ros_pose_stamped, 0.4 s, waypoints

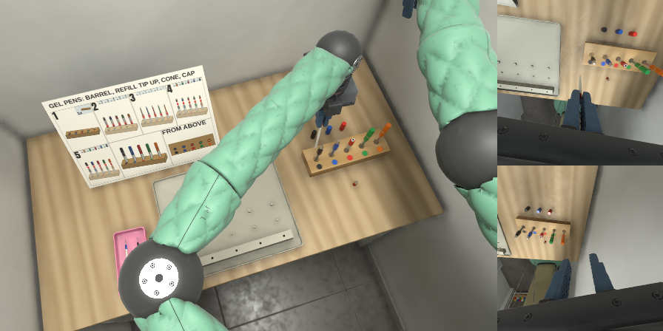R 993 -384 414, -30 -8 -95, 28 -96 0, 30. L 855 -101 300, -14 3 -99, -19 -98 0, 4. Base. Camera 534 220 1068, 34 -14 -93, -38 -92 0
right_pose: {position: {x: 0.9932, y: -0.3840, z: 0.4140}, orientation: {x: 0.978, y: 0.140, z: -0.155, w: 0.020}}
right_gripper: {position: 0.0296}
left_pose: {position: {x: 0.8551, y: -0.1006, z: 0.3000}, orientation: {x: -0.993, y: 0.096, z: 0.072, w: 0.006}}
left_gripper: {position: 0.0042}
base: {forward: 0.0000, left: 0.0000, turn_left: 0.000}

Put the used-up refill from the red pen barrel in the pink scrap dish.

right_pose: {position: {x: 0.9933, y: -0.3838, z: 0.4138}, orientation: {x: 0.978, y: 0.140, z: -0.155, w: 0.019}}
left_pose: {position: {x: 0.8546, y: 0.0449, z: 0.2927}, orientation: {x: -0.985, y: 0.095, z: 0.146, w: 0.012}}
left_gripper: {position: 0.0000}
